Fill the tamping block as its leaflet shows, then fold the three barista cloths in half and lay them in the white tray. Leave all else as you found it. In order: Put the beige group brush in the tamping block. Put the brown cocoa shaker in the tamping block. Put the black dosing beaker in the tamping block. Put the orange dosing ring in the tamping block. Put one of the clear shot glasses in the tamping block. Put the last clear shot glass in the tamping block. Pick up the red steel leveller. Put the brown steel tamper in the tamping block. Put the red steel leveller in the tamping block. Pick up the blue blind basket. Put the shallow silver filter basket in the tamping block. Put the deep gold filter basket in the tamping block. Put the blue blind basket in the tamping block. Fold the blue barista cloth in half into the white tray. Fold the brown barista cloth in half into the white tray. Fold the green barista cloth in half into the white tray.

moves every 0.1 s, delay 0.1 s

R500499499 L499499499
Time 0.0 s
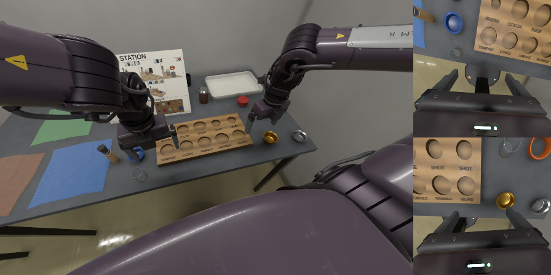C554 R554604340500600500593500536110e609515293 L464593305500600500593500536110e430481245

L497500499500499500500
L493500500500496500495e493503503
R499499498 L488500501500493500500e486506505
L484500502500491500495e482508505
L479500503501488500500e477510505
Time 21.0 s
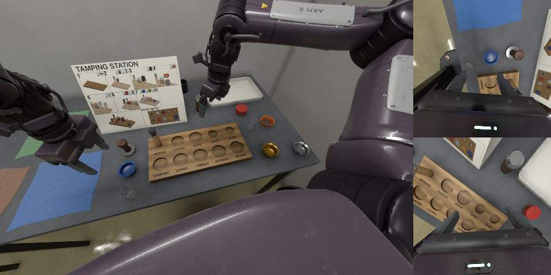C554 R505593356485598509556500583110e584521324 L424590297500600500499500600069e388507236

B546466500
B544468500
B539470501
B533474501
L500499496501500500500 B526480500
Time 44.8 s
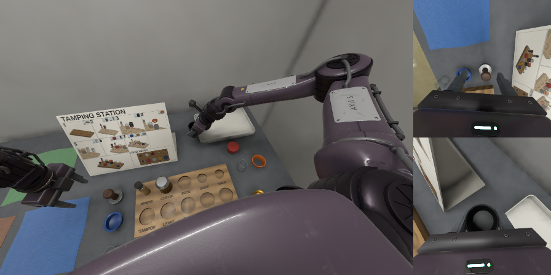C555 R482640364446582518533501594059e582545326 L391626281500600500499500600069e376531213

B461498479
B451498474
B446498472
B448498472
B455498475
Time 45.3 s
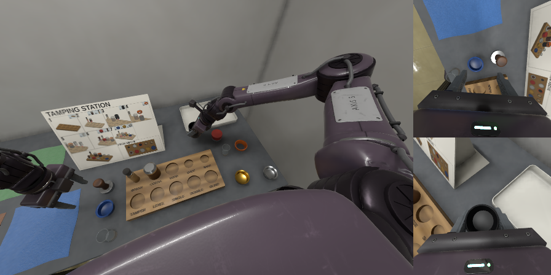C554 R481639365445582519533500594059e580545328 L391625282500600501499499600069e374531215

B466498481
B481499489
hold
hold
hold
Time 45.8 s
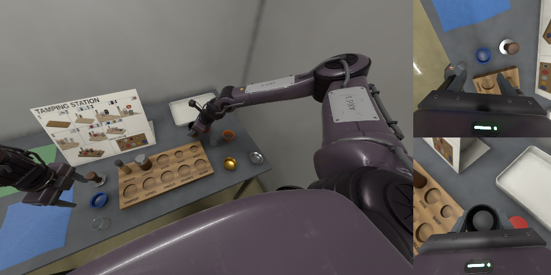C554 R481640365446582519533500594059e580546328 L390626283500600500499500600069e375530215

hold
hold
hold
hold
hold
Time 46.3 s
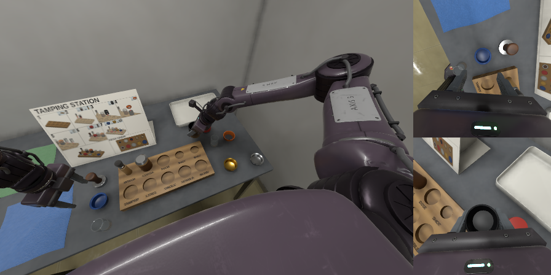C554 R481639365446582519533500594059e581545328 L391625282500600500499500600069e375531214

hold
hold
R497499494500499500500
R492499489500498500500
R485500485500498500500
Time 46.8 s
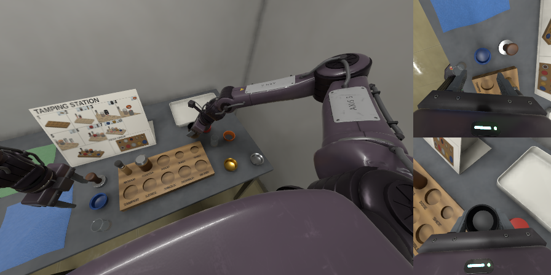C554 R479639362446582518532500595059e580546328 L391625282500600500499500600069e375531214

R480500481500497500500
R474501475500495500500
R470501470500494500500e476500507
R468500468500494500500e472499507
R467500468501494500500e469503507
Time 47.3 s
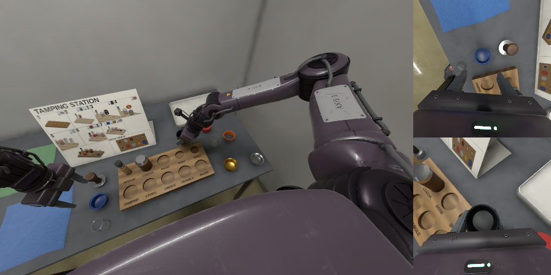C554 R464640349444582513523500597059e569546331 L391625282500600500499500600069e375531214

R466501467500494500500e469505505
R467501468500494500500e467505504
R471502471500495500500e470505502
R475502475500496500500e473505502
R483507481500496500500e479507500
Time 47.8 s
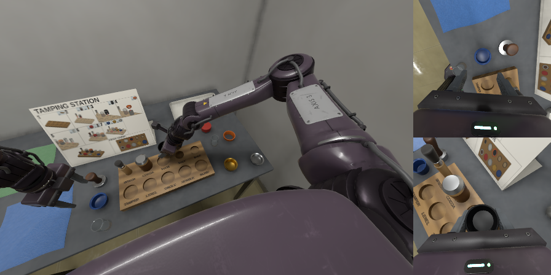C554 R447642332444582507513500599059e553549333 L391626282500600500499500600069e376531214

R490513488e486510500
R496514495500499501500e490510499
R500510499e494507499
R502505499e499504500
hold
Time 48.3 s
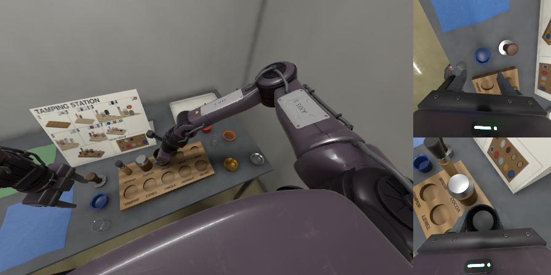C554 R443648329443582506510500599059e548553332 L391626282500600500499500600069e375531214

hold
hold
R501502500
R501505500
R502507499
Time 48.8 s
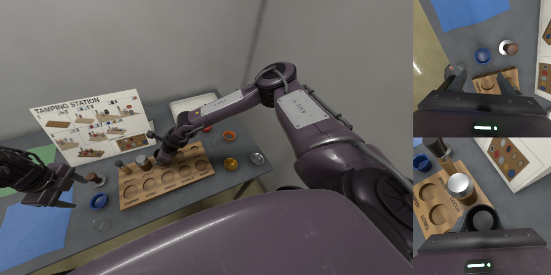C554 R443649329443582506510500599059e548553332 L391625282500600500499500600069e376531214

R502507499
R502506499
R501505499
hold
hold
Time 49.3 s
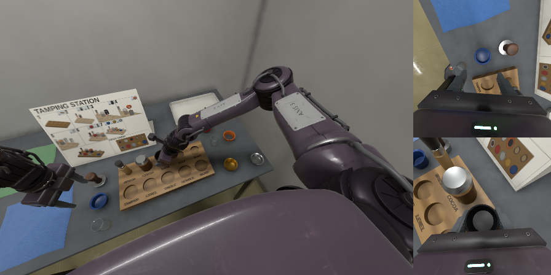C554 R443652329443582506510500599059e547555332 L391625282500600500499500600069e375531214

R502500499500500500513
hold
hold
R501500500
hold
hold
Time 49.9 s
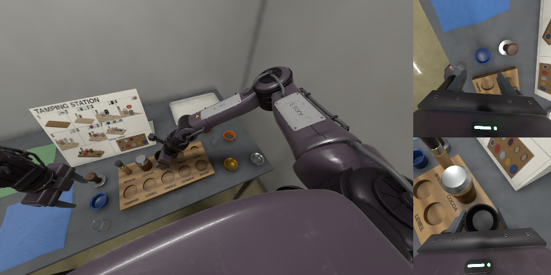C554 R444652329443582506510500599072e548556332 L391625282500600500499500600069e376531214

hold
R503493499
R507487498
R511480498
R514475499
R518469500e518478500
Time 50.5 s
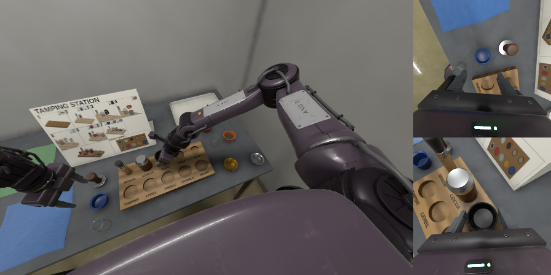C554 R447646329443582506510500599072e553551333 L391625282500600500499500600069e376531214

R524468502500500499500
R533478509499501495500
R541490517498502492503
R544498521498503491500e520488496
R545501522498503490505e519487495
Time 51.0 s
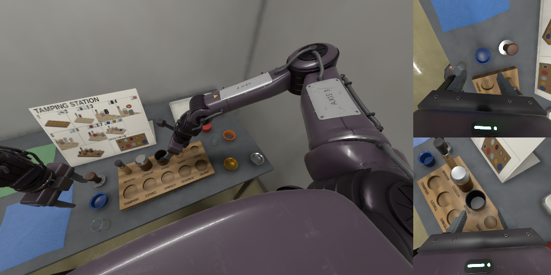C554 R464634334450587506513500599072e567540331 L391625282500600500499500600069e375530214

R545501522498503490500e517490495
R544500521498503490500e516493495
R544499522498502491500e513493495
R545501521498502491504e512494495
R544500521498503491500e511493495
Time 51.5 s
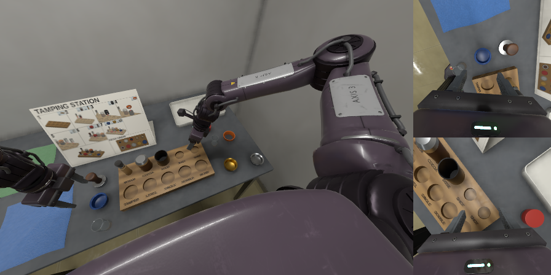C554 R488636347467594505518502598081e577536328 L391626282500600500499500600069e375531214

R544500521498503491500e509493495
R544499521499502491500e507496496
R544499521499503490504e507504498
R544500521498503490500
R544501521498503491500
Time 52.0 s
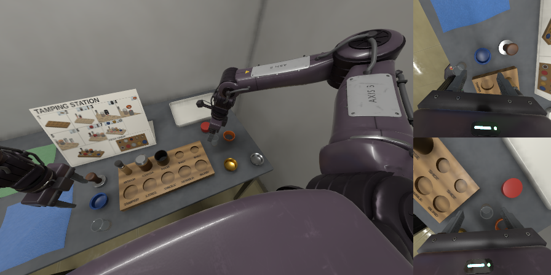C554 R512636359484599503524501597085e583535325 L391626282500600500499500600069e375531214

R542502521499502491500e502505500
R539505518498502491500e499508502
R531513513499502493500e494507504
R520520509500501496503
R510524504500501498500
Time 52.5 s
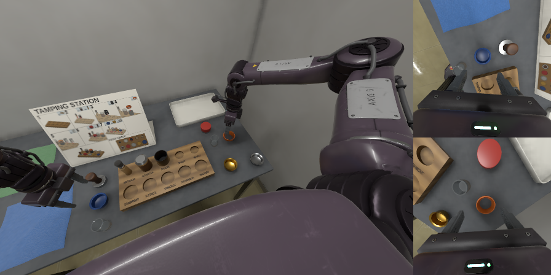C554 R532640369499600500527500596085e583538325 L391626282500600500499500600069e375531214

R504524501
R501519499e494516504
R500512499e498514502
R501505499
hold
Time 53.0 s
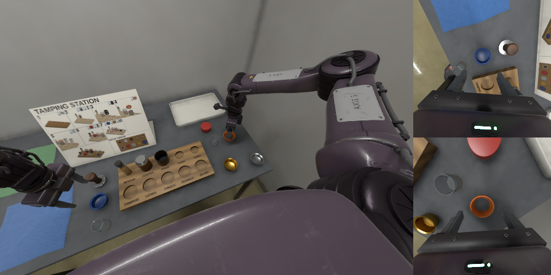C555 R534650370500600500528500596088e582544326 L391625282500600500499500600069e375531214

hold
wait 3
R500500499
hold
hold
hold
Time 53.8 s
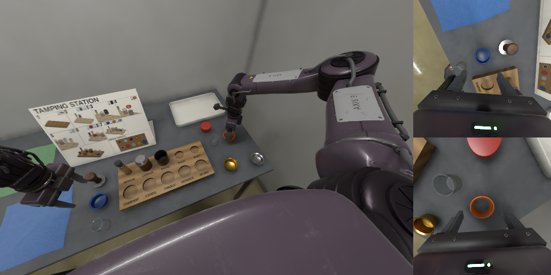C554 R533650370500600500528500596088e582544327 L391625282500600500499500600069e375531214

R500504499
R500509499500500500496
R501513499
R501516499
R500517500
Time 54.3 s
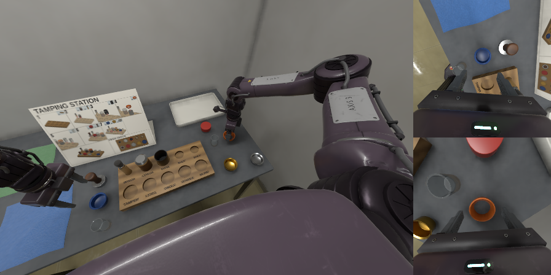C554 R533656370500600500528500596088e581547327 L391625282500600500499500600069e375531214

R500517499
R501512499
R501508498
hold
hold
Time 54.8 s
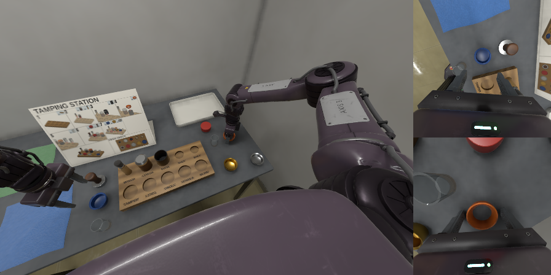C555 R533662370500600500528500596084e579550328 L391625282500600500499500600069e375531214

R501499500500500500497
hold
hold
hold
hold
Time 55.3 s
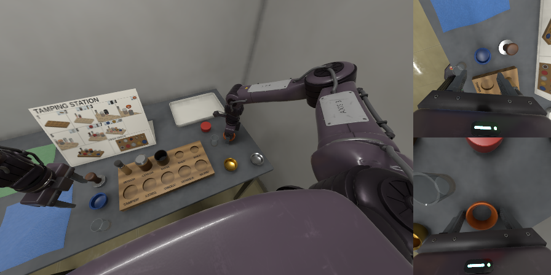C554 R533662370500600500528500596081e579550328 L391625282500600500499500600069e375531214

hold
R500499499500500500497
hold
R500500499500500500497
hold
R501499499501500500497
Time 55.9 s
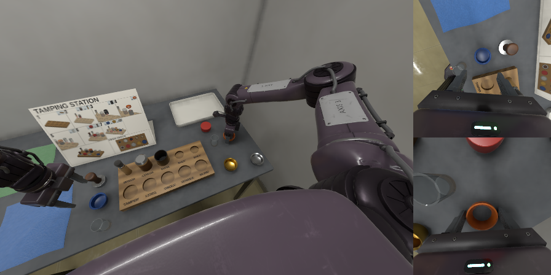C555 R533662370500600500528500596072e578550328 L391625282500600500499500600069e375531214

hold
R501499499500500500497
hold
R500500499500500500497
hold
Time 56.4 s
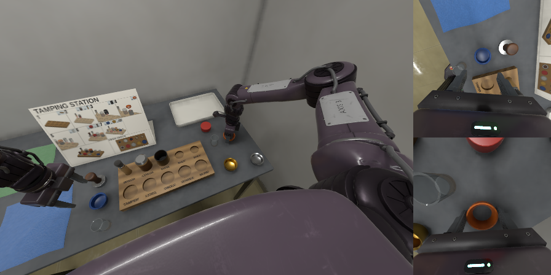C554 R533662370500600500528500596067e579550328 L391625282500600500499500600069e375531214

R501499499500500500497
hold
R501500500500500500497
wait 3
R500493499
R500485499
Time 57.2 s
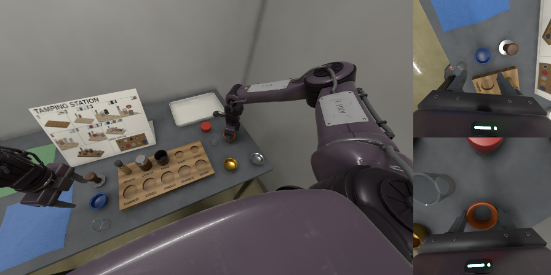C554 R533662370501600500528500596066e579550328 L391625282500600500499500600069e375531214

R501475499
R500467498e504482498
R494461495
R486460492
R473469486500499500500
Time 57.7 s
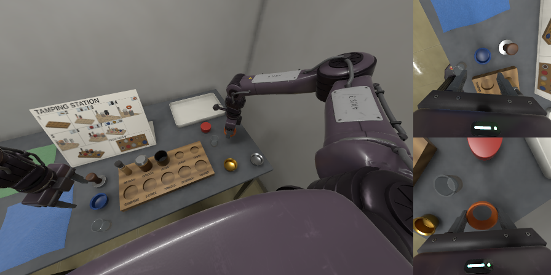C554 R531646369500600500528500596066e582542326 L391626282500600500499500600069e375531214

R462481481500498500500
R457491478
R455495478500499500500e470497509
R455496477500498500500
R456496477
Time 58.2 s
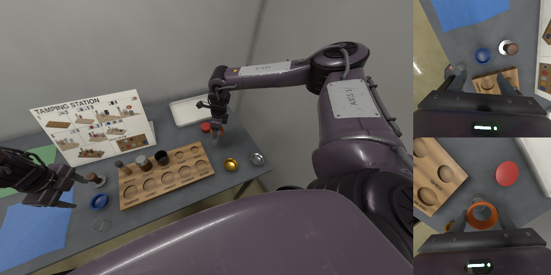C555 R509638358500600500525499597066e569539330 L391626282500600500499500600069e375531214

R456497477499499501500
R456497478499498501500
R456497478e459499502
R456497478500499500500
R456496479501499501500
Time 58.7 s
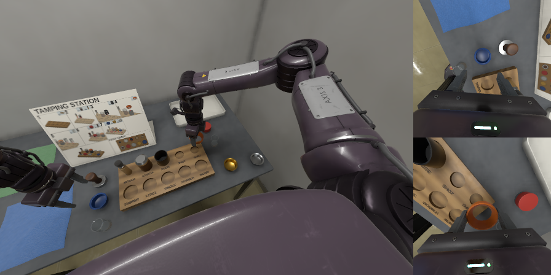C555 R484636346500600500523500597066e549540332 L391625282500600500499500600069e375531214

R456496477500498501500e457497494
R457496477e453492490
R457496479501499500500
R460497480501499501500
R465499481500499501500
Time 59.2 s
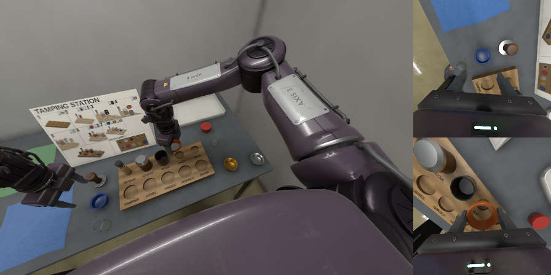C554 R459635334500600500520500598066e526539327 L391626282500600500499500600069e376531214

R474504486
R483509491500499500500
R492511495
R499511498
R502506500
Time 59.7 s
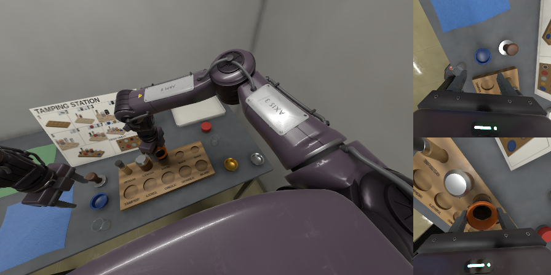C554 R448639329500600500519500598066e517543323 L391626282500600500499500600069e376531214

hold
hold
hold
hold
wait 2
R503499499
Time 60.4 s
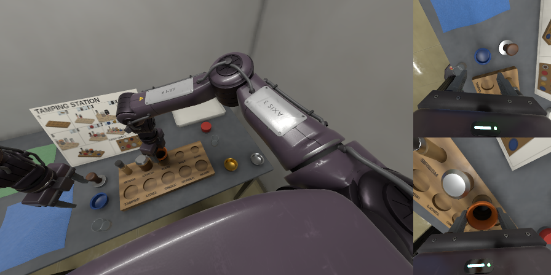C554 R448640329500600500519500598066e517544323 L391626282500600500499500600069e376531214

hold
hold
hold
R501503500
R501506500
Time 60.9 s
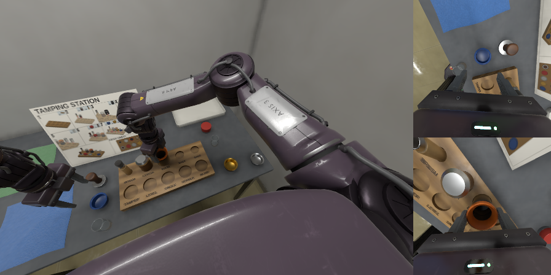C554 R448641329500600500519500598066e517544323 L391626282500600500499500600069e376531214

R501507499
R501506499
R501504499
hold
hold
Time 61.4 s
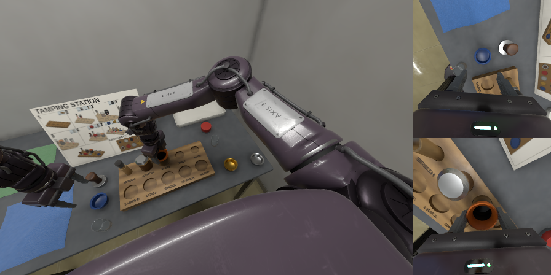C554 R448643329500600500519500598066e517546323 L391626282500600500499500600069e376531215

hold
R502501499500500500513
hold
hold
hold
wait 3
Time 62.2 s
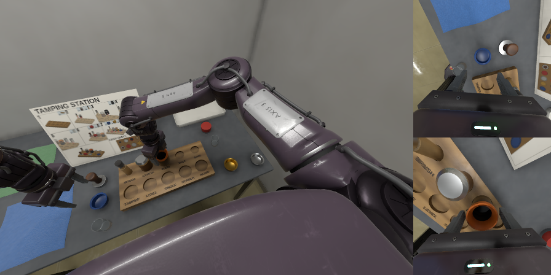C554 R448644329500600500519500598079e517546323 L391626282500600500499500600069e376531214

hold
R501493500
R501486500e499491499
R502478500e502486500
R506474501e505485501
R519479507e518487507
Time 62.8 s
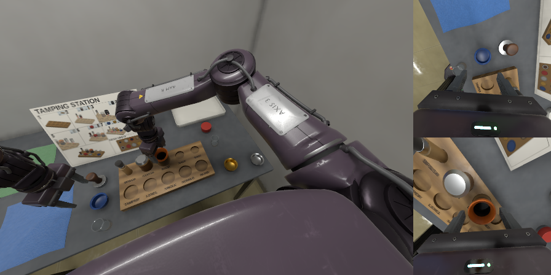C554 R449635329500600500519500598079e519540324 L391626282500600500499500600069e376531214

R532487513500501500496e527491511
R541495517500502500500e535495513
R544501519500502500500e537498512
R544504519e535498509
R543504519500502500500
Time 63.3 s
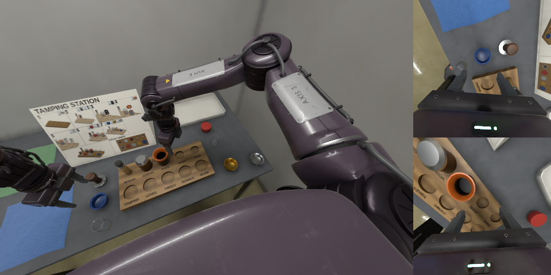C554 R469633339500600500522500598075e538537330 L391626282500600500499500600069e375531214

R543503518500502500496
R544503518
R545503519500502500500
R545503519500502500496e532500499
R544503519500502500500e529498497
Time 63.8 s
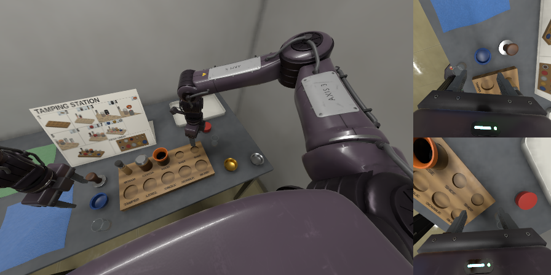C554 R494636350499600500525500597067e560537331 L391626282500600500499500600069e375531214

R541503518500502500500
R537507516
R531510513500501500497
R521516508
R511522504
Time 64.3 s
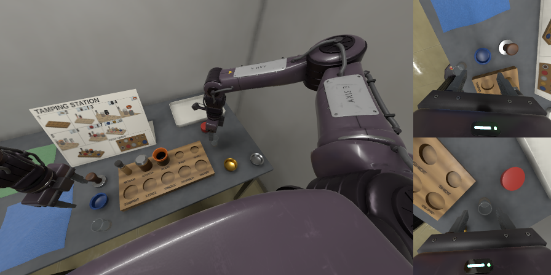C554 R511641358499600500527500596064e572539329 L391626282500600500499500600069e375531214

R505525501
R501525500e491511503
R501524499e490510503
R501522499500500500497
R501518499
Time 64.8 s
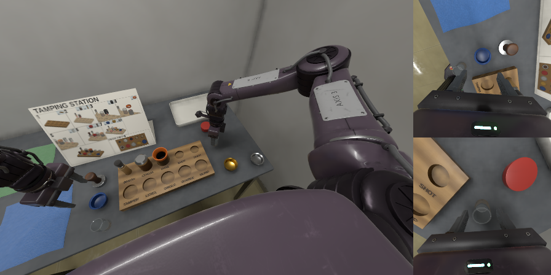C554 R512654359499600500527501596064e569544331 L391625282500600500499500600069e375531214

R501513499
R501505499
hold
R501499499
hold
hold
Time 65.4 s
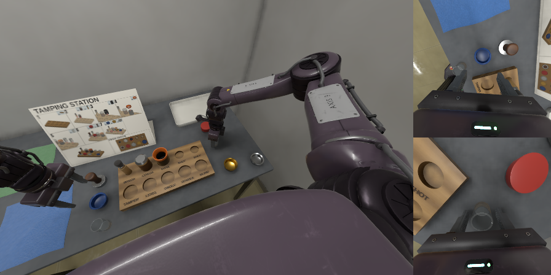C554 R512658359499600500527501596061e569546331 L391625282500600500499500600069e375531214

hold
R501500499500500500497
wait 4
R500499499501500500497
hold
R501499500500500500497
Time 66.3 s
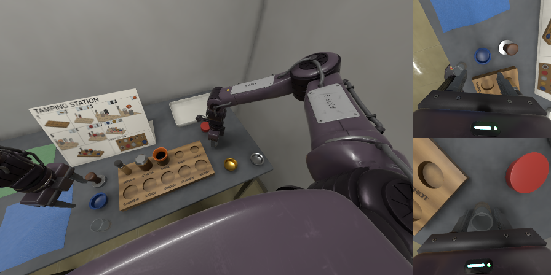C554 R512658358500600500527500596055e568546331 L391625282500600500499500600069e375531214

hold
R501500499500500500497
hold
R501499499500500500497
hold
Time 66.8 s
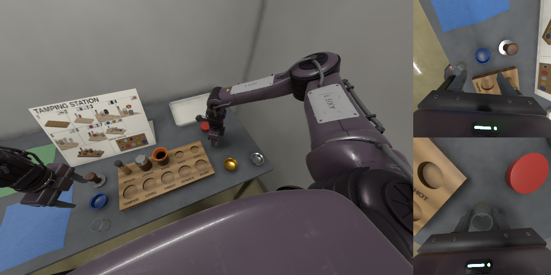C554 R512658359500600500527500596046e568547331 L391625282500600500499500600069e375531214

R501499499500500500497
hold
R501500499500500500497
hold
R501500500500500500497
